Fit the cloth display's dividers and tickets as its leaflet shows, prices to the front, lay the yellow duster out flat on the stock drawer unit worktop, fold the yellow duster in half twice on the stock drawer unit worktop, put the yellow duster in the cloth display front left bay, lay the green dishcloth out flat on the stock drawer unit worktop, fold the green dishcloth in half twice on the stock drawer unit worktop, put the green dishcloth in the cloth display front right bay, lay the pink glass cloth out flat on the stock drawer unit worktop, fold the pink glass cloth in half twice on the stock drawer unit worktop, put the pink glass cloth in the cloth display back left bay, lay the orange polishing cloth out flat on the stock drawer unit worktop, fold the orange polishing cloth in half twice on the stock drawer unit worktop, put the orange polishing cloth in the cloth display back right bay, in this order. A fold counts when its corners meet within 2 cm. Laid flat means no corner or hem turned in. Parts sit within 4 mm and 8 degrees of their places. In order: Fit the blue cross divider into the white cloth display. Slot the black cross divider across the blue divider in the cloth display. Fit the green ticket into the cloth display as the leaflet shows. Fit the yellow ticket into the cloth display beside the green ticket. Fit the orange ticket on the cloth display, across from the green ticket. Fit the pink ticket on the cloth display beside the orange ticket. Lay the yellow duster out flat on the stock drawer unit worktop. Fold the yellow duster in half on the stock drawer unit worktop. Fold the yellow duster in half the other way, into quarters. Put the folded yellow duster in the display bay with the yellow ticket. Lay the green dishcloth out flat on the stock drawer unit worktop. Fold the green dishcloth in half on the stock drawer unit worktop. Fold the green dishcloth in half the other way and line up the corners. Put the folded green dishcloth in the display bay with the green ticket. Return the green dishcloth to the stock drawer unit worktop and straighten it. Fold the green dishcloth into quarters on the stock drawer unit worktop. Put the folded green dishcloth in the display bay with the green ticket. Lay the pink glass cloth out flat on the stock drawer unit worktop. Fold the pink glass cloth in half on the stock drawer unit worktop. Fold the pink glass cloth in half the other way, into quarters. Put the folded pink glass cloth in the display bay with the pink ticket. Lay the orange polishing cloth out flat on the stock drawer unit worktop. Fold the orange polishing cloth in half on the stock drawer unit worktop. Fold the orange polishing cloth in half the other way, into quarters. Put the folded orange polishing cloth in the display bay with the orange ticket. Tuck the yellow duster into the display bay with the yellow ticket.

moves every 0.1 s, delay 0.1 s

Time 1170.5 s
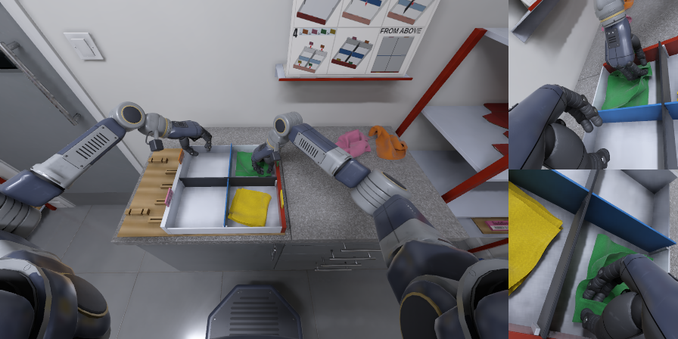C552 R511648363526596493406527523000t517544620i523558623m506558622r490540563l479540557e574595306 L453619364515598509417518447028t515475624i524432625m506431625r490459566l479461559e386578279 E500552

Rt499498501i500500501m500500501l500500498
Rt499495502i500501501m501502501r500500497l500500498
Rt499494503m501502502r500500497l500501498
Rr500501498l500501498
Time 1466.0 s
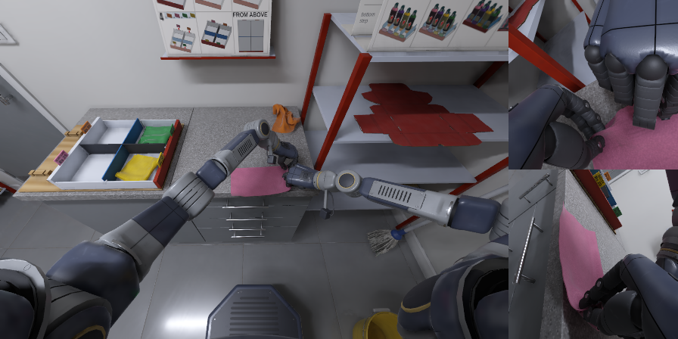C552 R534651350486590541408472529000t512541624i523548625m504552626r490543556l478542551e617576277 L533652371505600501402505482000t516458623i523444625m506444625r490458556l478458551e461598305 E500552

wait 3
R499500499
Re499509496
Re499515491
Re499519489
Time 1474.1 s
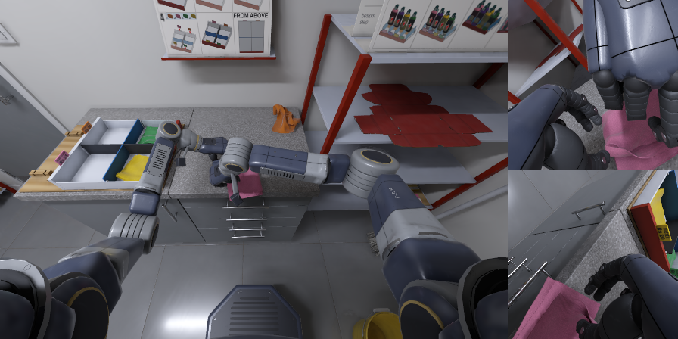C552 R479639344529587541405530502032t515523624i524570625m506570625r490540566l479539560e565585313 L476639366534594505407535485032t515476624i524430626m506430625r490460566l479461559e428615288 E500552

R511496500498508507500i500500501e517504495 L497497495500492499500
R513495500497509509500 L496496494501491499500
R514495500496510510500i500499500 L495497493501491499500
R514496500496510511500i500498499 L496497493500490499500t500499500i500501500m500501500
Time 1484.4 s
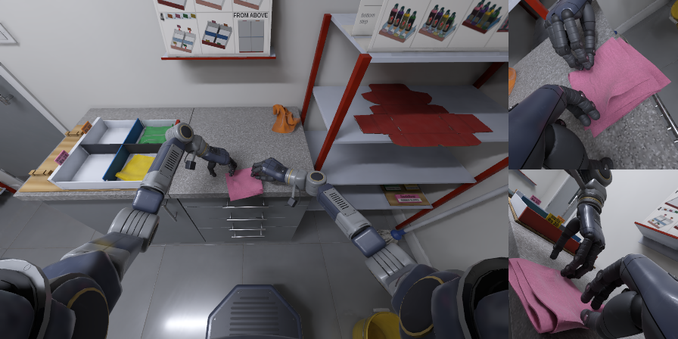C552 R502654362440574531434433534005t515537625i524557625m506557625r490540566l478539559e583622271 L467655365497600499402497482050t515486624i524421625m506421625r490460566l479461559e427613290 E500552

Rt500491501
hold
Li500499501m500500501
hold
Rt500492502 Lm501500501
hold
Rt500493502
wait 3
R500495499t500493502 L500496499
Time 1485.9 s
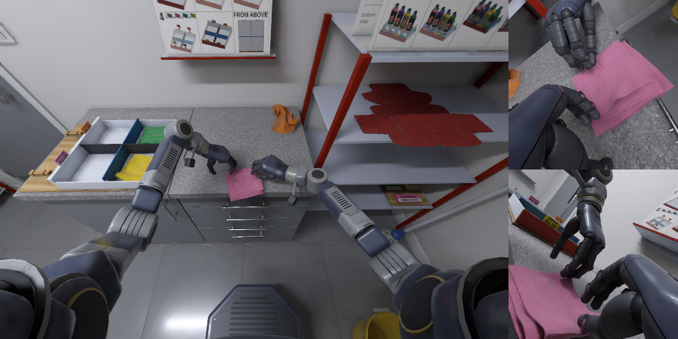C552 R502648361441575531434434535012t515530626i524557625m506557625r490540566l478539559e585621270 L467649364497600500402497480050t515485624i524420626m506421626r490460566l479461559e427613289 E500552

R506489494498503497500t500506498e515491500 L500487494502490493500t500498500i500503500m500502500
R506491494498503496500t500504499 L500489494503488493500t500494499i500503499m500503499
R506491494498503496500t500502499 L500491494503488493500t500500501i500502500m500501500
R507492493498503497500 L501491494503488493500t500495500i500502500m500503500
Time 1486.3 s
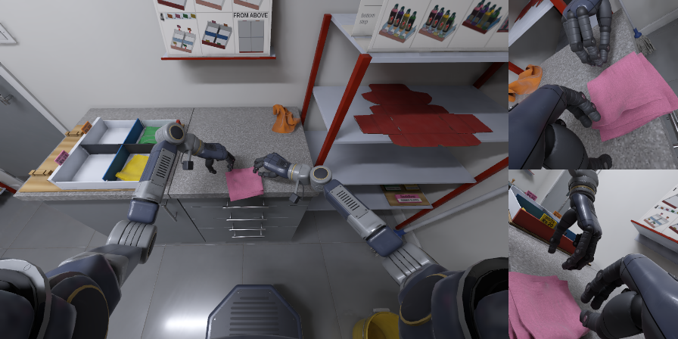C552 R505644359447579531432439540006t515536625i524557625m506557625r490540566l478539559e592617270 L468644362507600505407509464041t515480624i524424625m506424625r490460566l479461559e427619282 E500552

R507492493498502497500 L501490494503488493500t500501500m500501500
R507492493498502497500 L500490494503488492500t500495499i500502500m500502500
R507492493498503497500 L500491494503488493500t500501500i500499500m500499500
R506493494498503496500 L501493493503487494500t500496500i500502500m500502500
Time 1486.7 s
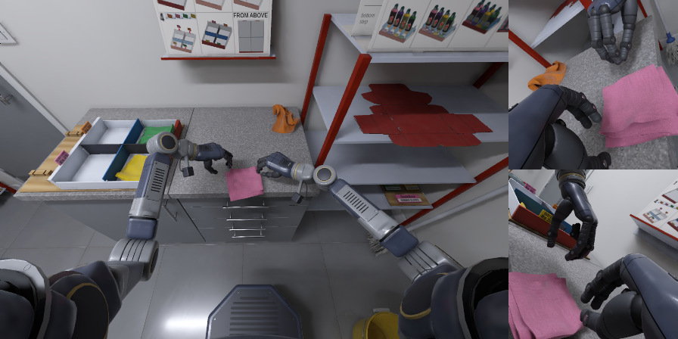C552 R508641357452582531431443545005t515537624i524557625m506557625r490540566l478539559e599612270 L468640360517598511417520448037t515478624i524426625m506425625r490460566l479461559e429625273 E500552

R505494494498503496500 L502495492503487495500t500501500
R505495495498503497500 L503497492503487497500t500496500i500503500m500503500
R504495495497503497500 L505498492503486498500t500500501i500502500m500502500
R503496494497504496500e514476512 L505498491502486498500t500496500i500502500m500502500
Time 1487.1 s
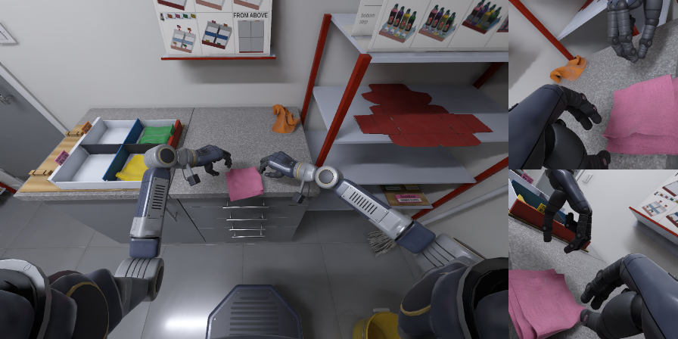C552 R510639355457585530431448549005t515537624i524557625m506557625r490540566l478539559e604607272 L469639358519596519429527435034t515476624i524428625m506428625r490460566l479461559e432629266 E500552

R502496494498504496500e512477512 L505498491502486497500t499500500i500502500m500502500
R502496495497503497500e507485507 L504499491503486498500t500495499i500502500m500502500
R503497495497503497500e503493503 L504499491503487498500t500501500
R502497496498502497500e501498501 L504498493502490498500t500496500i500501500m500501500
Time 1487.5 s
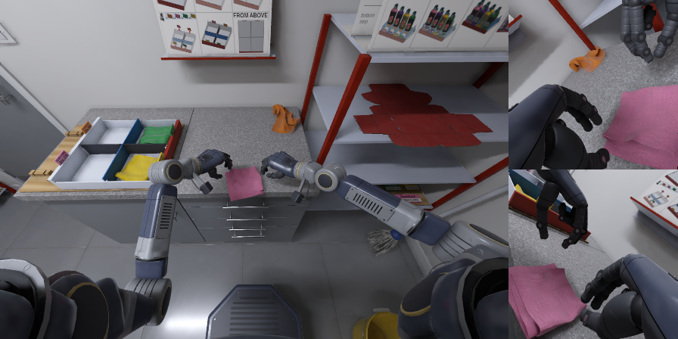C552 R512638353464589528431454556005t515537624i524557625m506557625r490540566l478539559e609598275 L472638354517595527448532421028t515474624i524430625m506430625r490460566l479461559e440633253 E500552

R501498497499502498500e499501500 L502499495501493499500t500502500
Re499502500 L501499497501496500500t500502500
hold
R500499499
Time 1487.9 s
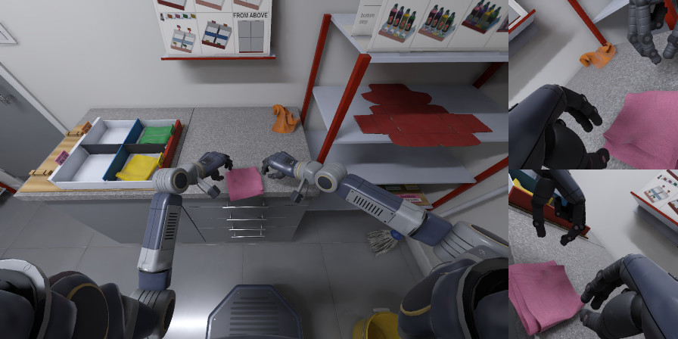C552 R513638353466590528431456557005t515537624i524557625m506557625r490540566l478539559e609598275 L472638353516594530453534418029t515475624i524431625m506431625r490460566l479461559e442633250 E500552

hold
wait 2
R499500498
hold
hold
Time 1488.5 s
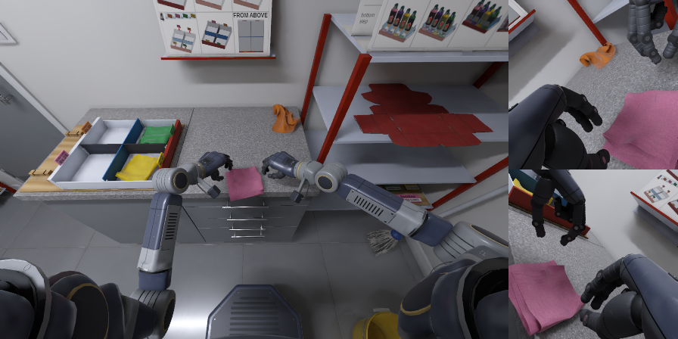C552 R513637352466590528431456557005t515537624i524557625m506557625r490540566l478539559e609598275 L472638353516594529453534418030t515476624i524431625m506431625r490460566l479461559e442633250 E500552

R499499499
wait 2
R497500500498502499500t500497500i500503500m500503500
R495501502497505497500t500495500i500505500m500505500
R493501503496508496500t500493500i500507500m500507500
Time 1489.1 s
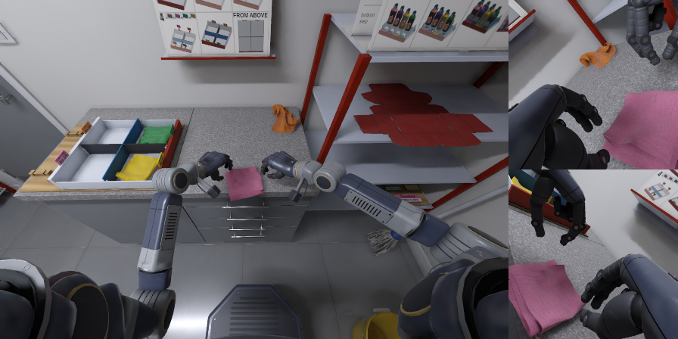C552 R512638353468591527432458560008t515535624i524558625m506558625r490540566l478539559e608600275 L472638353516594529453534418030t515476624i524431625m506431625r490460566l479461559e441633250 E500552

R491501504494510495500t500496500i500504500m500504500
R491501505494511495500t500492500i500508500m500508500
R492502506494512495500t500496500i500503500m500503500
R493502505494512494500t500490500i500509500m500509500
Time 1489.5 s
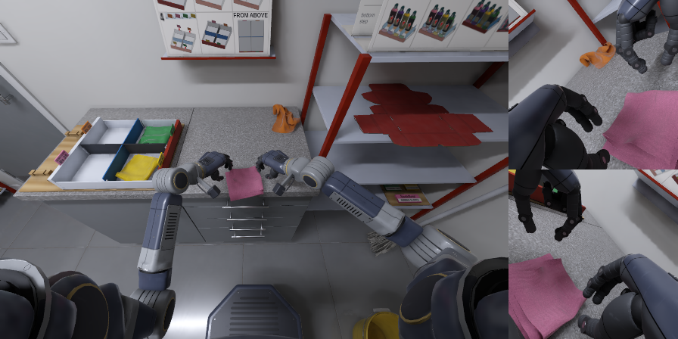C552 R509639355480595522441470575026t515527624i524567625m506567625r490540566l478539559e597610278 L472638353516594529453534418030t515476624i524431625m506431625r490460566l479461559e442633250 E500552

R492502505495512494500t500497500i500503500m500503500
R492503505495511495500t500490500i500510500m500510500
R492504504494511496500t500497500i500503500m500503500
R494506503494511496500t500491500i500509500m500509500
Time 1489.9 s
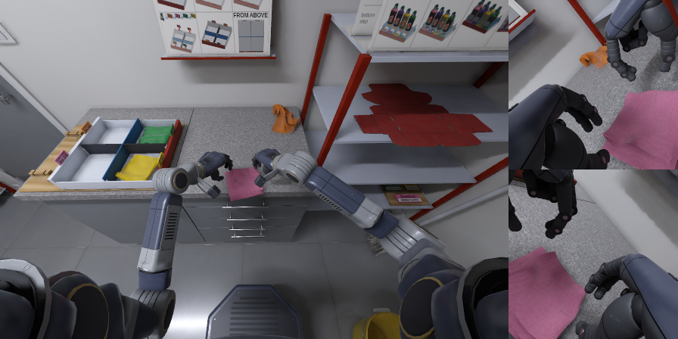C552 R506641358491598516453481586042t515519624i524575626m506576625r490540566l478539559e588611285 L472638353516594529453534418030t515476624i524431625m506431625r490460566l479461559e442633250 E500552

R494508502493511497500t500497500i500502500m500502500
R495509503493511497500t500492500i500508500m500508500
R495509503493511497500t500497500i500503500m500502500
R495509502493511497500t500492500i500508500m500508500
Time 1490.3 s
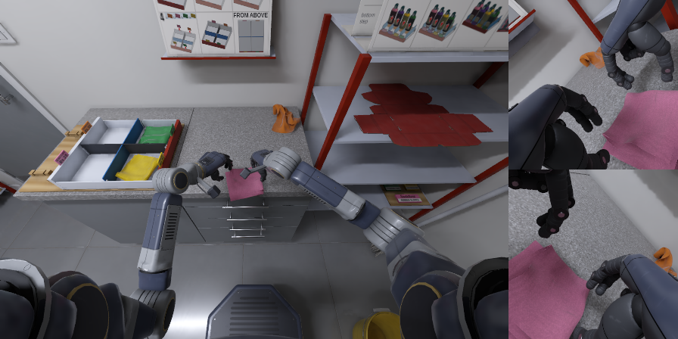C552 R504645359497600506468493594055t515512624i524582626m506582625r490540566l478539559e580611291 L472638353516594529453534418030t515476624i524431625m506431625r490460566l479461559e442633250 E500552

R495510502494510497500
R497512502497506498500e491497507
R499513500e498500500
R500512499
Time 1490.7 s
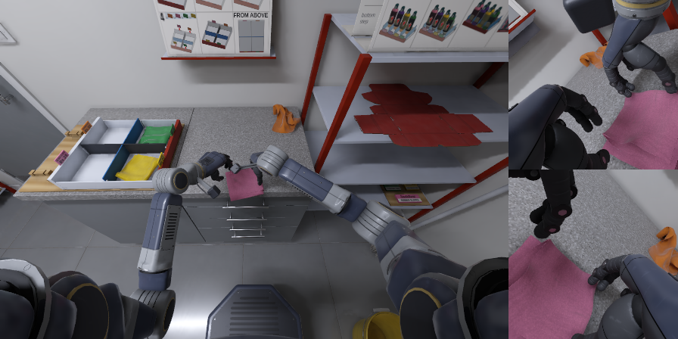C552 R503650359500600501477500597066t515507624i524587626m506587625r490540566l478539559e576610293 L473638353516594529453534418030t515476624i524431625m506431625r490460566l479461559e442633250 E500552

R501509498
hold
R500501499
hold
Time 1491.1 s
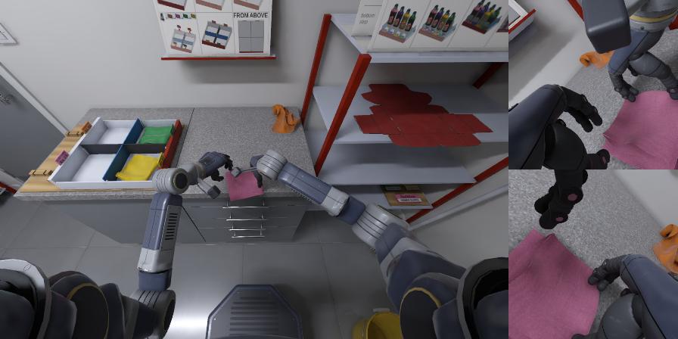C552 R503653359500600501477499597066t515507624i524587626m506587625r490540566l478539559e576611293 L472638353516594529453534418030t515476624i524431625m506431625r490460566l479461559e442633250 E500552

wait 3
R498500499500499500500
R497500499
R497499499500499500500
R497499498500498500500
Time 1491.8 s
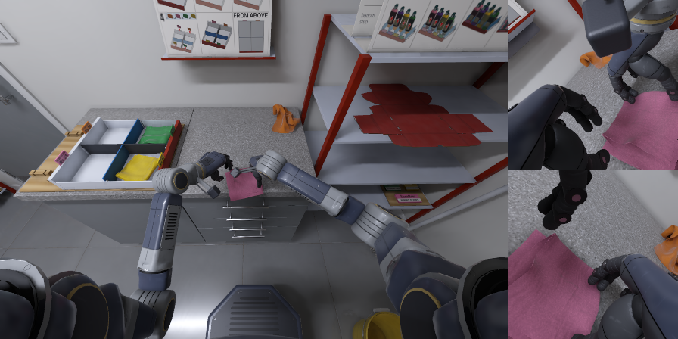C552 R502653359500600501476500597066t515507624i524587626m506587625r490540566l478539559e575611293 L472638353516594529453534418030t515476624i524431625m506431625r490460566l479461559e442633250 E500552

R496500498500498500500
R496500498500498500500
R496499498500498501500
R496499499500498501500
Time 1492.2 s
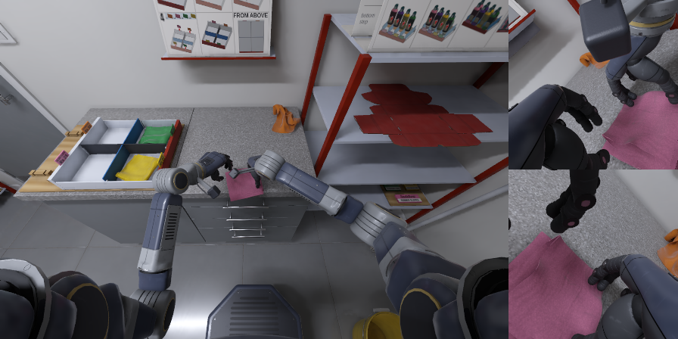C552 R500653359500600500473500596066t515507624i524587626m506587625r490540566l478539559e575611293 L472638353516594529453534418030t515476624i524431625m506431625r490460566l479461559e442633250 E500552

R496500499500498500500
R497500498500498500500
R497499498500498500500
hold
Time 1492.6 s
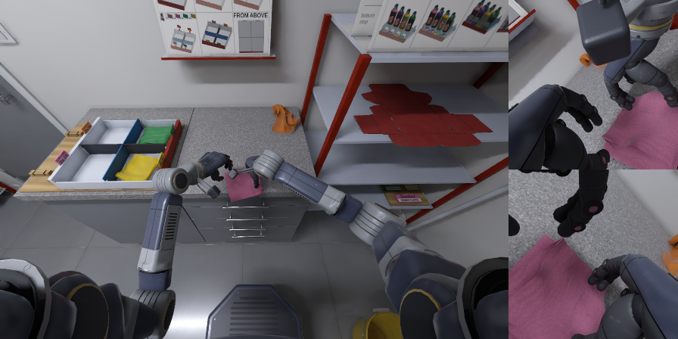C552 R498653359500600500470500595066t515507624i524587626m506587625r490540566l478539559e575611294 L472638353516594529453534418030t515476624i524431625m506431625r490460566l479461559e442633250 E500552

hold
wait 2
R500496499
R500492499
R500487499
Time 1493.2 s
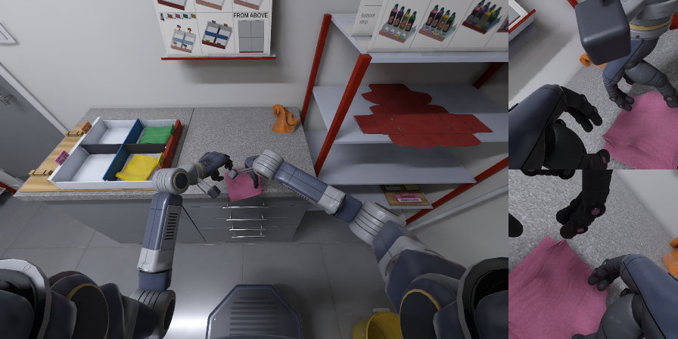C552 R498652359500600500469500595066t515507624i524587626m506587625r490540566l478539559e575610294 L472638353516594529453534418030t515476624i524431625m506431625r490460566l479461559e442633250 E500552

R500484499
R500482499
R500483499e502492507
R500490499
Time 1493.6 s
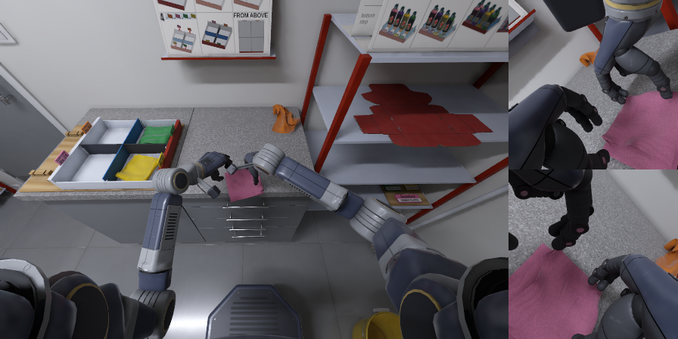C552 R498645359500600500469500595066t515507624i524587626m506587625r490540566l478539559e575608296 L472638353516594529453534418030t515476624i524431625m506431625r490460566l479461559e442633250 E500552

hold
R500499499
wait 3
R501499499
hold
